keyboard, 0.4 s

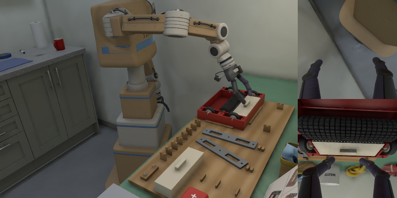R 369 490 966, 44 84 -32, 61 -1 79, 63, tips 0 -40 146, 0 39 146. L 0 946 1701, 8 100 -2, -89 6 -45, 126, tips 0 75 146, 0 -74 147. Base. Camera 1409, -4 43 90, 100 9 0

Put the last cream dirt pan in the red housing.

R> a45 r22 s47 z3
